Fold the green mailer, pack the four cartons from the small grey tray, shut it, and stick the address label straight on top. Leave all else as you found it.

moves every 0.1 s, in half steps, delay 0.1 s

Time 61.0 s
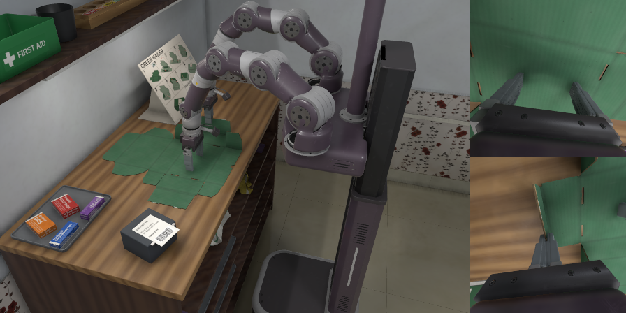C535 R471713615500600503469503405003e511602600 L460728562500600500470500405093e491615536

R493452474512498495500
R491452466512500495500
R489456458512500495500
R487464457509498496500
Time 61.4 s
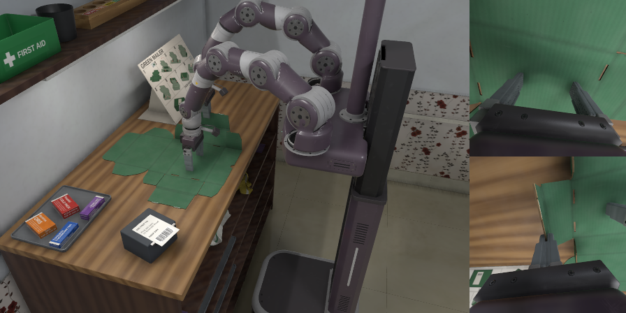C535 R469703609503599513470514406003e512595593 L460728562500600500470500405093e491615536

R491478470504498497500
R497494489500500500527
R503508511495500502500
R508510523489500503518
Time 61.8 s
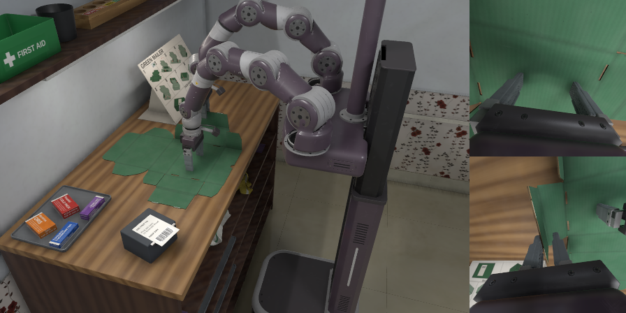C535 R468700605505598517470517406030e512593588 L460728562500600500470500405093e491615536

R509474521479500505500
R505436503473500508540 L502506496
R496438461480500508540 L502490496
R489468422492500502525 L498472490500500500460
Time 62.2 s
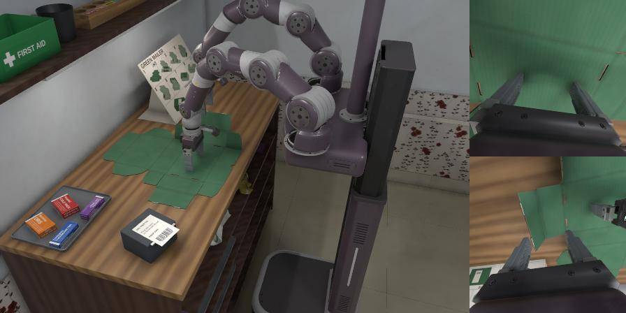C535 R469693607500600502470502405081e516589594 L460728562500600500470500405093e491614536

R485498399 L478462457500500500460
R486520395 L458466421500500500460
R487548409 L444472405500500500460
R490574429 L438478404500500500460
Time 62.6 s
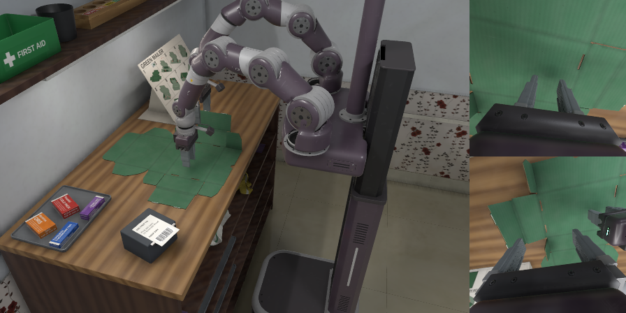C535 R466694588500600501470501405094e515587585 L454722552500600500470500405026e489609530

R494592447 L431488409
R496600457 L423496414
R494602460 L420500417
R496596464 L419506423498500504500
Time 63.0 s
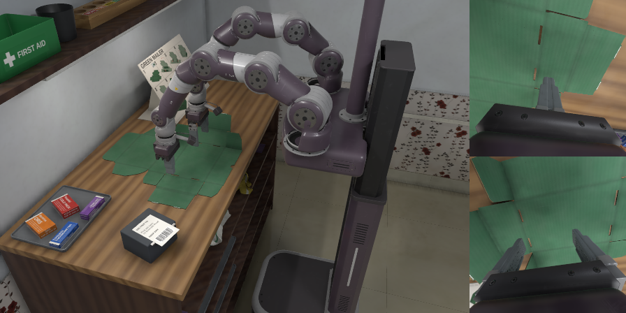C535 R464714577501600501470501405094e508600578 L439720533501600501470501405000e482609517

R499560477 L422520452501500514500
L428532482506500523500
L455522499505500521500
L486508501
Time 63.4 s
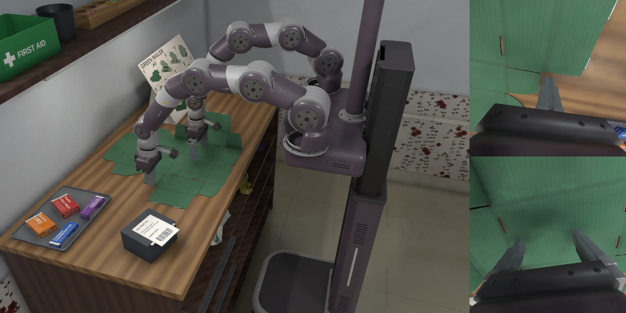C535 R463724573500600501470501405094e504611575 L423725525492600503470500405000e476617509

L499498502
hold
hold
hold
hold
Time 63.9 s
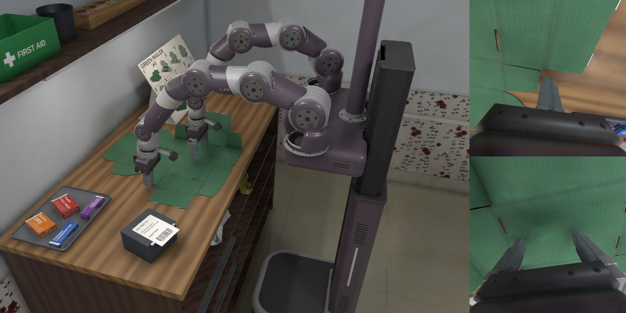C535 R463724573500600501470500405094e505611575 L422725525489599503470500405000e476618509

hold
hold
hold
R504498502 L504498502
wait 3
R503508499 L499510502
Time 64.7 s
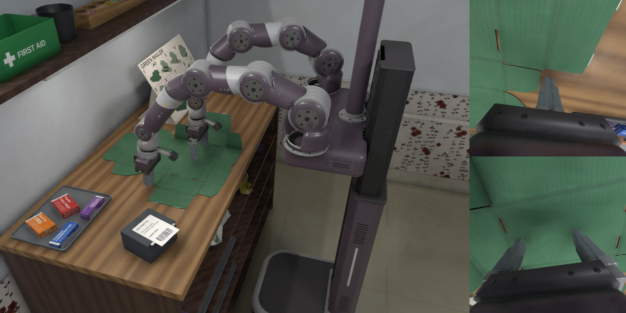C535 R463724573500600500470500405094e505611575 L422725525489599503470500405000e476618509

R502518496 L495520504
R502518496 L498520508
R503514499 L503510511
R502510501 L507504513
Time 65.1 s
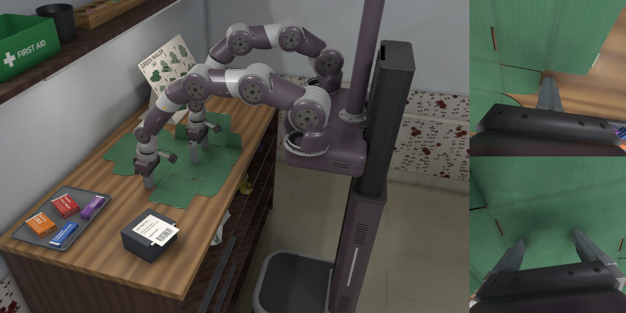C535 R463727573500600501470501405094e504613575 L421728526489599503470500405000e475622510

R504510502 L508500515
Re491506500 L507492513e502506505
L505482512
L507470513
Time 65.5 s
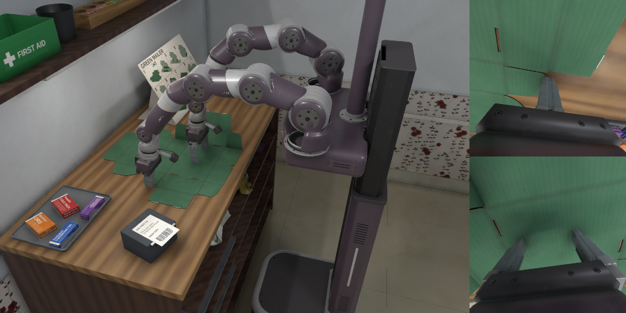C535 R463727573500600500470500405093e503613575 L422728528489599503470499405000e476622511

L508462515
L509460521
L511462526
L513464532
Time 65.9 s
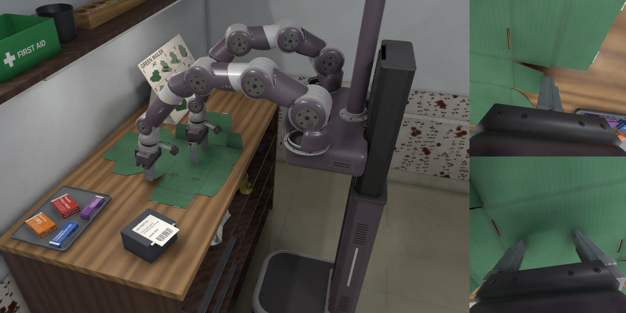C535 R463727573500600500470500405094e503613575 L423721530488599503470499405000e478617512

L513468536
L515474540
L516480542
L516486542
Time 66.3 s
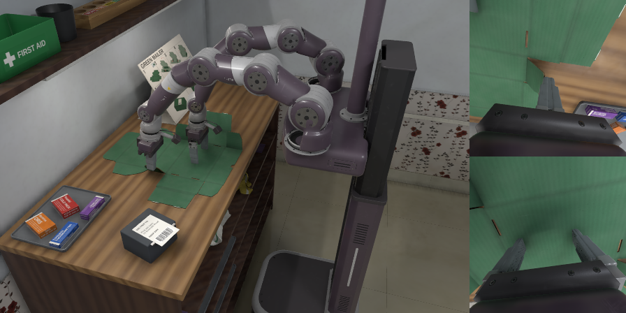C535 R463727573499600500470500405094e503613575 L425714536488599503470499405000e480611515

L515488544
L515496544
L514504546
L513514543
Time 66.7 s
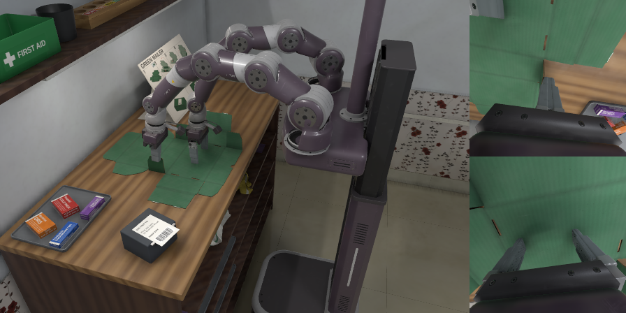C535 R463727573500600500470500405094e503613575 L428712545489599503470500405000e482610520

L514524542
L513536539
L512544533
L510548528
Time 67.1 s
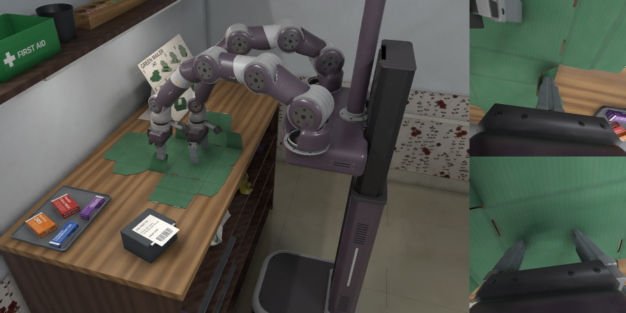C535 R463727573500600500470500405094e503613575 L430717553489599503470500405000e483616525

L508546520
L505530512
L504506502500502500500
L513468484497502489500
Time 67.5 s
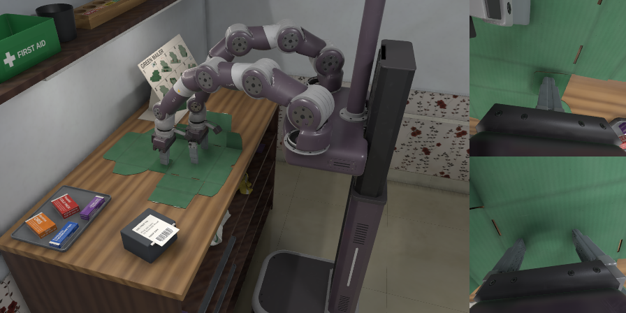C535 R463727573500600500470500405094e503613575 L432726558489599503470500405000e483624528

L527442462493500478500
L544442439494500481500
L563462420
L570480406499500493500
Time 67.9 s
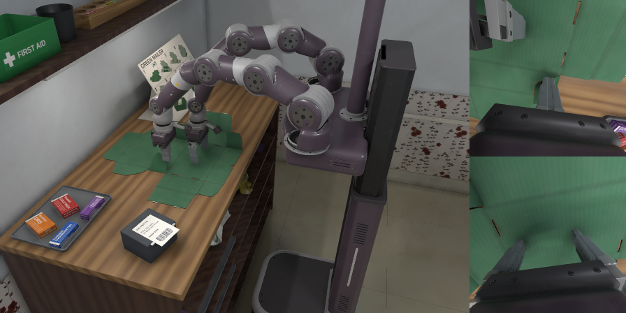C535 R463727573500600500470500405094e503613575 L437717551499600500469500405000e483615525

L565492399498500492500
L559504393495500488500
L555514391494500486500
L561520399495500484500
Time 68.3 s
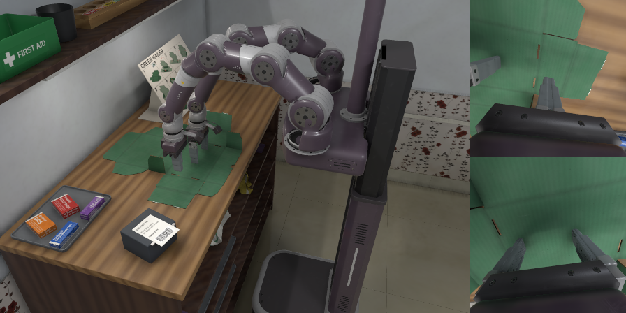C535 R463727573500600500470500405094e503613575 L450716531504600499469500405000e485602515

L573526410494500486500
L588534432493500487500
L592538454495500488500
L562524476
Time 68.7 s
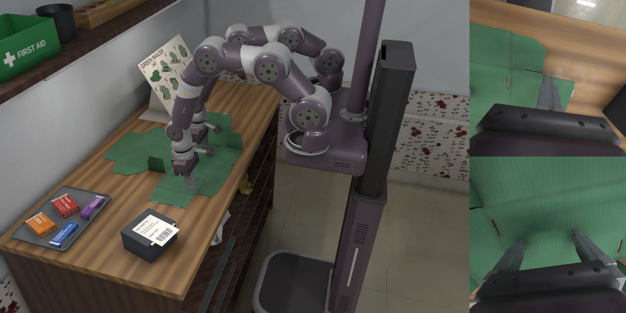C535 R463727573500600500470500405094e503613575 L464722512513599496469500405000e484601506

L524508493
hold
L502498501
hold
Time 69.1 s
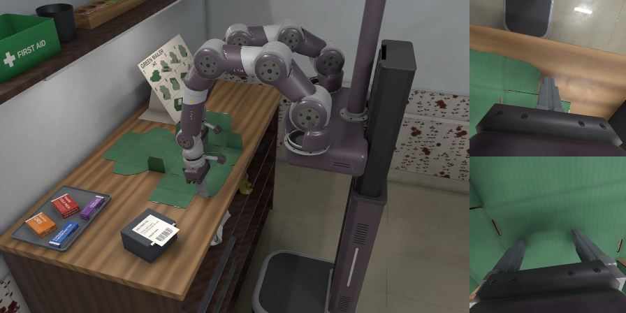C535 R463727573500600500470500405094e503613575 L472725509516599495469500405000e485603506

hold
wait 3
L499500502
hold
L500500500
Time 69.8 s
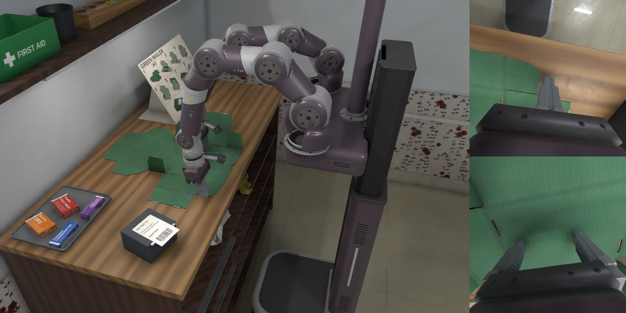C535 R463727573500600500470500405094e503613575 L472725509517598495469500405000e485603506

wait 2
R504510502 L501510503
L501520503
L502520505
L504510509
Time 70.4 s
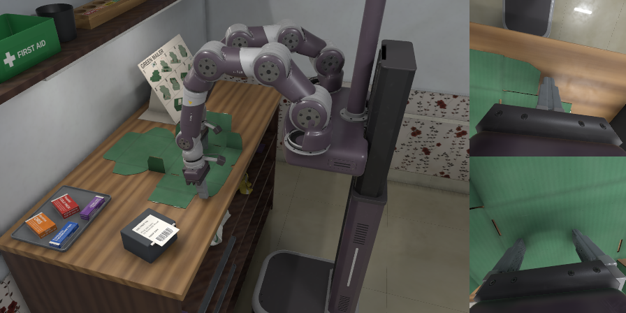C535 R463727573500600500470500405094e503613575 L472727509517598495469500405000e484605506

L504504514
L506500514
L506492514
L506484510
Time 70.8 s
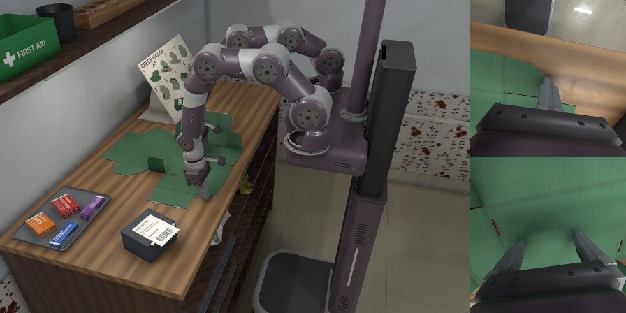C535 R463727573500600500470500405094e503613575 L472729511516599495469500405000e484606508

R504512500 L503470511
L503462515
L505460521
L507462524
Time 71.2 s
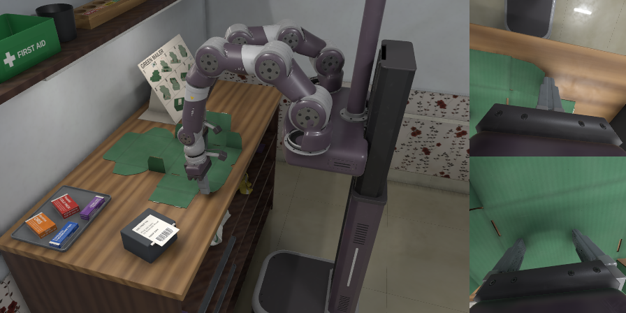C535 R463727573499600500470500405094e503614575 L473723513516598494469500405000e486601509

L508464532
L511468535
L511472540
L511478542
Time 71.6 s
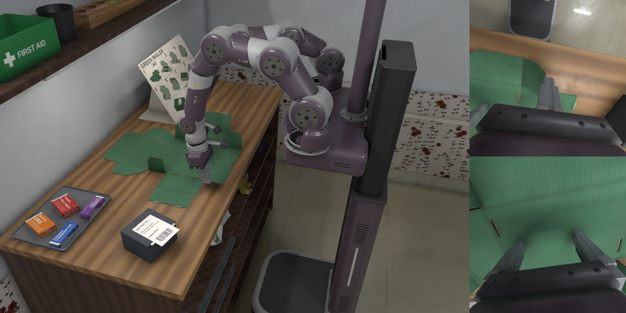C535 R463727573499600500470500405093e503614575 L475715517516598494469499405000e490595511

L513486543
L514490542
L516496542
L515504544
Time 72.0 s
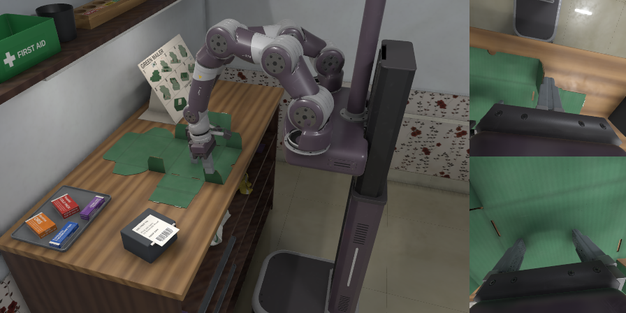C535 R463727573499600500470500405093e503614575 L477712526516599494469500405000e494592516

L515516544
L514526542
L513536536
L510542532
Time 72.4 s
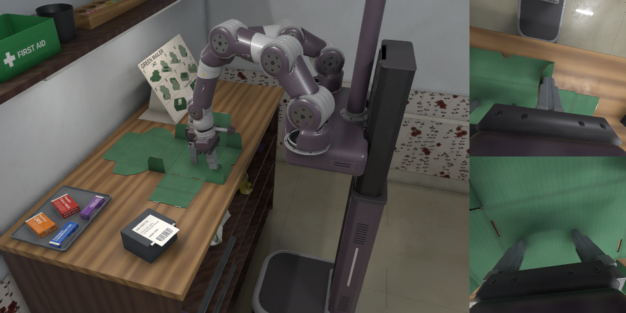C535 R463727573499600500470500405093e503614575 L480715535516598494469500405000e495595523

L510548528
L508546520
L504530509
L502504501502504501540
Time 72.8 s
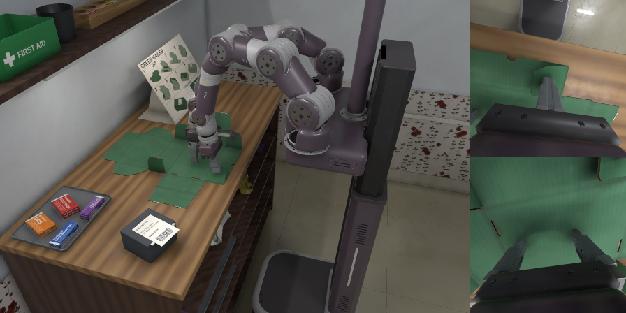C535 R463727573499600500470500405093e503613575 L482725541517598494469500405000e494604528

L498462492504528500540
R504508500 L492428485509552500540
R504494500 L492426485511566501540
R504480500500494500500 L497442485511572501540
